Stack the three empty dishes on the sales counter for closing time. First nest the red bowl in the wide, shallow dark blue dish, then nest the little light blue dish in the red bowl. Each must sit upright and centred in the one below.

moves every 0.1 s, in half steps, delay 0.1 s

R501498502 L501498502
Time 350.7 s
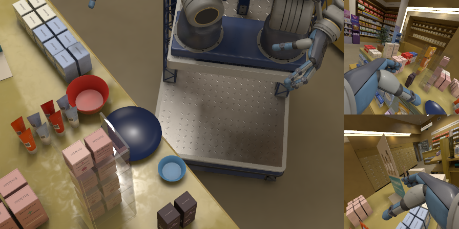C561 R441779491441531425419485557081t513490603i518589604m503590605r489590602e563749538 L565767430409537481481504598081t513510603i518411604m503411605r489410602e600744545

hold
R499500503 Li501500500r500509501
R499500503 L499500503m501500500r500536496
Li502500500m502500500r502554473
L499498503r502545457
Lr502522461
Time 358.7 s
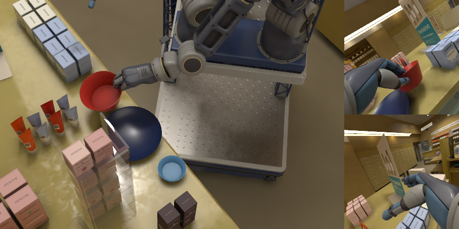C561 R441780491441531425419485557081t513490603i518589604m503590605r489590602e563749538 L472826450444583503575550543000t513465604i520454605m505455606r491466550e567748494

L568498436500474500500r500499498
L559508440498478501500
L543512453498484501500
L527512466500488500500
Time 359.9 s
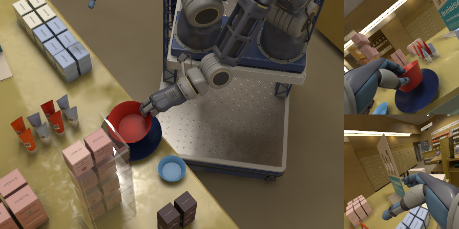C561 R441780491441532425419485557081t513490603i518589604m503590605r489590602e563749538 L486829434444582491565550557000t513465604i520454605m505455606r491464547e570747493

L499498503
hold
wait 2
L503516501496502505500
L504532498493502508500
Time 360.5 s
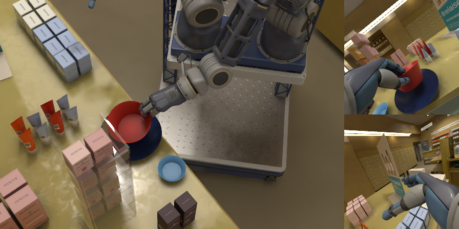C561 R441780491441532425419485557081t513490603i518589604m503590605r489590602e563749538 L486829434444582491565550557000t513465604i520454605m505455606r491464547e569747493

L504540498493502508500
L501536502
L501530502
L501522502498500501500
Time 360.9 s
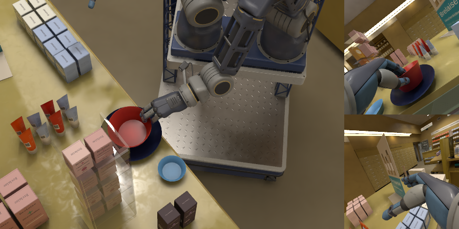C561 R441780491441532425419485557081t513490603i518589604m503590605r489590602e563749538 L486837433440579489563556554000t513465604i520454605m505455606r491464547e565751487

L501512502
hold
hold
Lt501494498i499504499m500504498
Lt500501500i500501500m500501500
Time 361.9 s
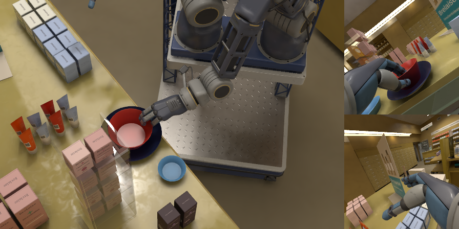C561 R441780491441532425419485557081t513490603i518589604m503590605r489590602e563749538 L486840433439579488563556554012t513472604i521447606m506447605r491464548e563753485

Li499497500m500497500r500501505
Lr500500504
hold
hold
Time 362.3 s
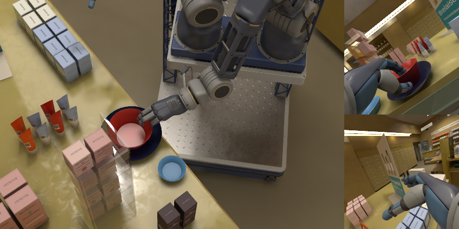C561 R441780491441532425419485557081t513490603i518589604m503590605r489590602e563749538 L486840433439579488563556554025t513479604i520442605m506442605r491466555e563753485

L501496502
L501492502
L501490502
L502484504
L506474508
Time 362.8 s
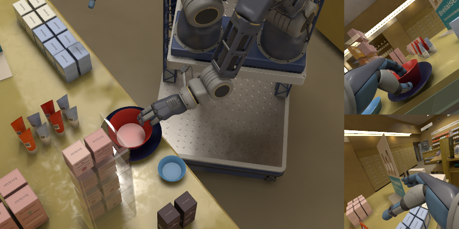C561 R441780491441532425419485557081t513490603i518589604m503590605r489590602e563749538 L486839433439579488563556554025t513479604i520442605m506442605r491466555e563752486

L515462508499500498500
L524454503498502496500
L538462483495506494500
L555482454490508489500
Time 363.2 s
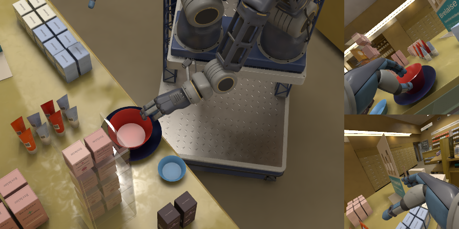C561 R441780491441532425419485557081t513490603i518589604m503590605r489590602e563749538 L489832434440579488564556553025t513479604i520442605m506442605r491466555e568748491

L566498432486510487500
L570506426485512485500e524510463
L570506426485512485500
L568504427486510487500
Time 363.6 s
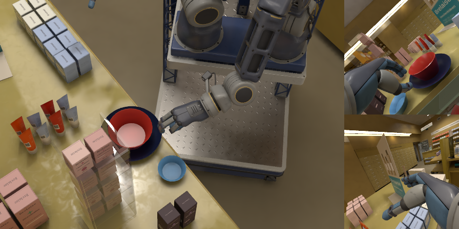C561 R441780491441532425419485557081t513490603i518589604m503590605r489590602e563749538 L502831420447583485573554543025t513479604i520442605m506442605r491466555e574749487

L558506438490508489500
L540510455494506492500
L522508473495502496500
L511504487
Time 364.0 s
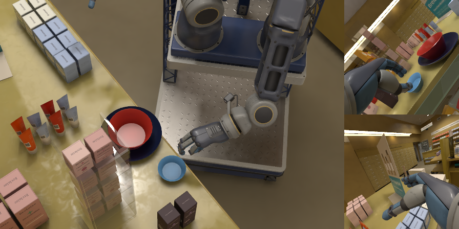C561 R441780491441532425419485557081t513490603i518589604m503590605r489590602e563749538 L515833406453587482580550534025t513479604i520442605m506442605r491466555e577752478

L506500495497500499500
hold
hold
hold
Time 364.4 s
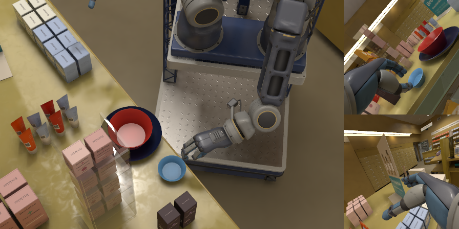C561 R441780491441532425419485557081t513490603i518589604m503590605r489590602e563749538 L516834404454587481580550533025t513479604i520442605m506442605r491466555e577753478

L495516498t500498500i500501500m500501500
L490534494t500494499i500504499m499503499r500500499
L486542494t500499500i500501500m500501500r500500501
L486540494t500495499i500503499m500503499r500500499
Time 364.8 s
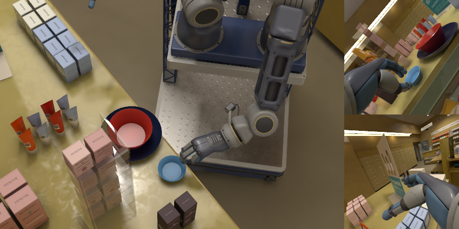C561 R441780491441532425419485557081t513490603i518589604m503590605r489590602e563749538 L515839403454587481580550533020t513477604i520444605m505444605r491466555e575754475

L488532495t500500501i500499500m500500501r500500501
L490522498t500496499i500502499m500502499r500500499
L494510501t500503501i500499501m500499501r500500501
hold
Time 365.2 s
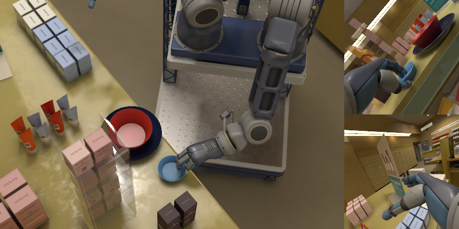C561 R441780491441532425419485557081t513490603i518589604m503590605r489590602e563749538 L512845402454587481580550533017t513474604i520445605m505445604r491466555e573759469

L501500502
hold
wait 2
Lt500494500i500506500m500506500
L502498504
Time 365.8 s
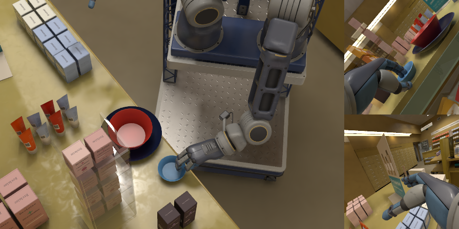C561 R441780491441531425419485557081t513490603i518589604m503590605r489590602e563749538 L512846402454587481580550533021t513478605i520444606m505444605r491466555e572759469

L502500504i500506500m500506500
Lt500495500i500507500m500506500
Lt500495500i500506500m500506500
L502498504t500495500i500507500m500506500
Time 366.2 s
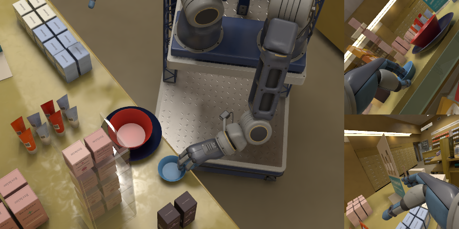C561 R441780491441532425419485557081t513490603i518589604m503590605r489590602e563749538 L513846402454587481580550533008t513472605i520451606m505451606r491466555e573759469

Lt500495499i500505499m500506499
Lm500502499
Lt500494498i499503498m500502498
L501496502t501490496i499504498m499504497r500500498
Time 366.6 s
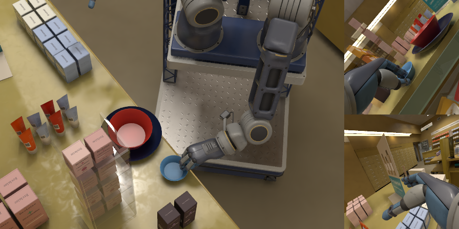C561 R441780491441532425419485557081t513490603i518589604m503590605r489590602e563749538 L513846402454587481580550533000t513469605i520456606m506456606r491466555e573759469

L501484502t501488496i498506498m499506497
L499470503r500500497
L492454506502502499500
L482444514501504497500r500500498
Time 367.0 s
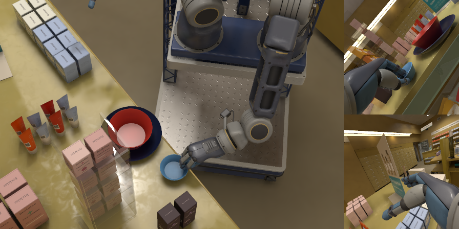C561 R441780491441532425419485557081t513490603i518589604m503590605r489590602e563749538 L513843402454587481580550533000t513467604i520456606m505456605r491466553e573757471

L471436522502508490500t501489496r500500498
L461430529503512485500
L451432536504518482500r500500498
L442442544504522478500
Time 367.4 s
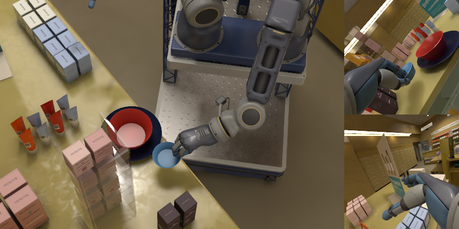C561 R441780491441531425419485557081t513490603i518589604m503590605r489590602e563749538 L507830406459590485585544529000t513467604i519457606m505456605r491466551e574752479

L437458548505522475500r500499498
L436472551505522475500
L436488551506520477500
L437500548505518479500r500499498
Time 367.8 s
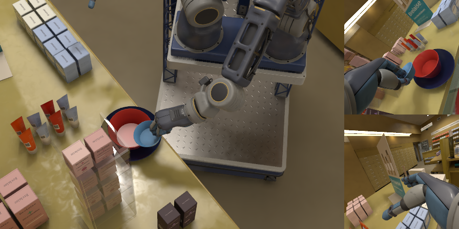C561 R441780491441532425419485557081t513490603i518589604m503590605r489590602e563749538 L494821416473596494595527515000t513467604i519457606m505456605r491465549e569751485

L450506539503514485500
L467508528502510490500
L481508516
L491504509502502499500
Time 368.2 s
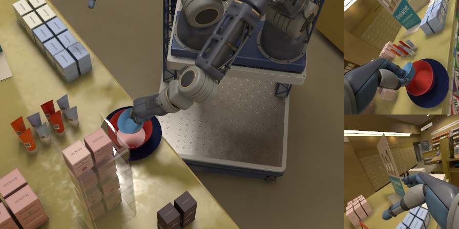C561 R441780491441532425419485557081t513490603i518589604m503590605r489590602e563749538 L484822424485599499599515505000t513467604i519457606m505456605r491464547e562753485

L497500506
hold
hold
hold
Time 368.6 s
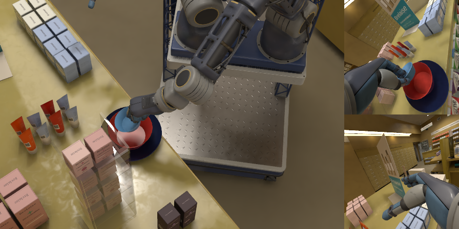C561 R441780491441532425419485557081t513490603i518589604m503590605r489590602e563749538 L482823425486599500599514504000t513467604i519457606m505456605r491464547e561754485

hold
hold
L501498502499500498500
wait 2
L501514502503500501500
L498530501505500502500
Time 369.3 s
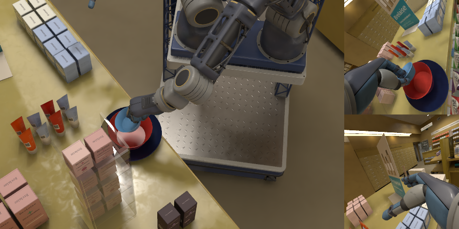C561 R441780491441532425419485557081t513490603i518589604m503590605r489590602e563749538 L482823425486599499599514504000t513467604i519457606m505456605r491464547e561754485

L498542501505502502500
L498546501504500500500
L500542500e486512487
L499534503
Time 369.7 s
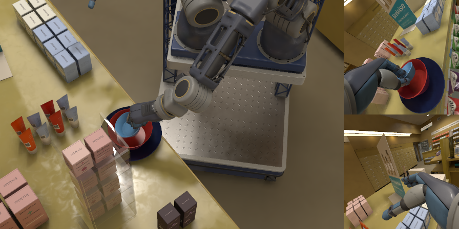C561 R441780491441532425419485557081t513490603i518589604m503590605r489590602e563749538 L482832425486599503599514504000t513467604i519457606m505456605r491464547e559756481

L500526504
L501520502
L501510502
hold
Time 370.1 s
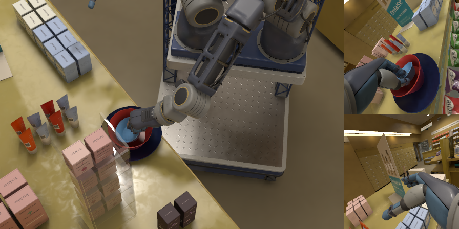C561 R441780491441532425419485557081t513490603i518589604m503590605r489590602e563749538 L482838425486599503599514505000t513467604i519457606m505456605r491464547e558758479

hold
hold
Lt501494498i500503499m500502499
L501494502t499500500i500501500m500501500
L499492503t500502500i500498500m500498500
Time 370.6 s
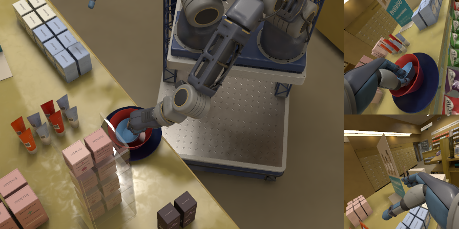C561 R441780491441532425419485557081t513490603i518589604m503590605r489590602e563749538 L482839425486599503599514505000t513468604i520456606m505455605r491464547e558758479

L496490502t500504500i500495500m500496500
L499482503t500510500i499488499m500489500r500501502
L504472503t500524499i500473499m500481500r500501504
L506462503t500527499i500470498m500472499r500501504
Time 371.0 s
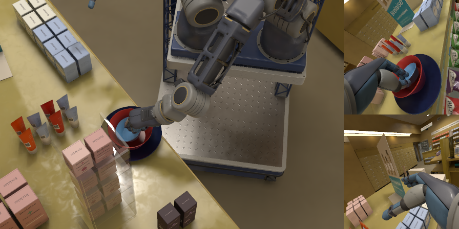C561 R441780491441532425419485557081t513490603i518589604m503590605r489590602e563749538 L481836425486599503599514505012t513474605i519450607m505448606r491465548e558758479

L506452503t500520500i500478499m500478500r500501505
L506440511t500510500r500501504
L505432518i500497500m500496500r500501504
L503428528
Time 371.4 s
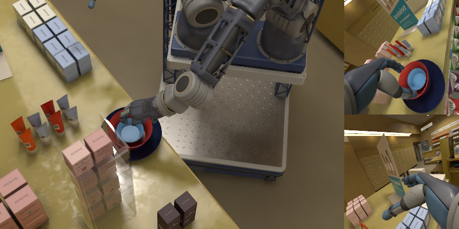C561 R441780491441532425419485557081t513490603i518589604m503590605r489590602e563749538 L482823427486599503599514505061t512498605i519424605m505424606r491466554e561753485

L500430531
L500436531
L500446527
L500456522
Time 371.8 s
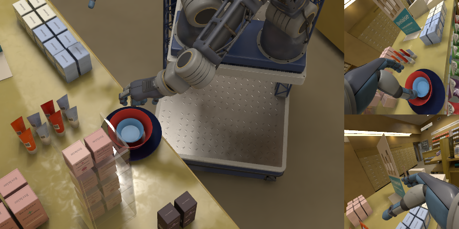C561 R441780491441532425419485557081t513490603i518589604m503590605r489590602e563749538 L482809433486599503599514505062t512498605i519424605m505424605r491466555e565749491

L500468518
L501480511
L501492506
hold
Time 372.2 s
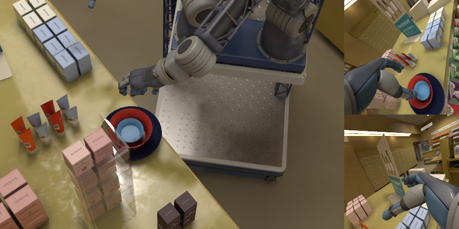C561 R441780491441532425419485557081t513490603i518589604m503590605r489590602e563749538 L482805435486599503599514505062t512498605i519424605m505424605r491466555e566748493

hold
hold
hold
L499500503
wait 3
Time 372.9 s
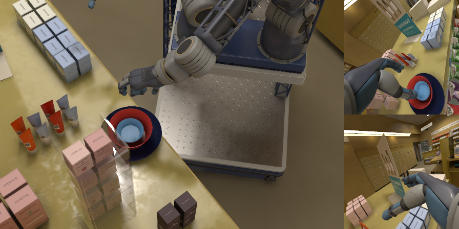C561 R441780491441532425419485557081t513490603i518589604m503590605r489590602e563749538 L482805435486599503599514505062t512498605i519424605m505424605r491466555e566748493

hold
hold
hold
hold
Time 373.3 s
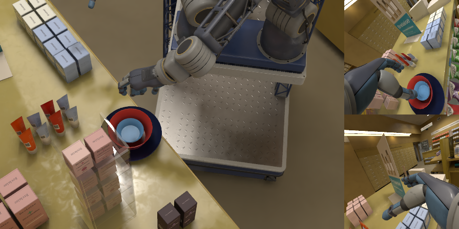C561 R441780491441532425419485557081t513490603i518589604m503590605r489590602e563749538 L482805435486599503599514505062t512498605i519424605m505424605r491466555e566748493

hold
hold
hold
hold
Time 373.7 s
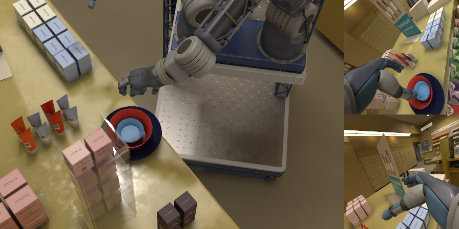C561 R441780491441532425419485557081t513490603i518589604m503590605r489590602e563749538 L482805435486599503599514505062t512498605i519424605m505424605r491466555e566748493

done
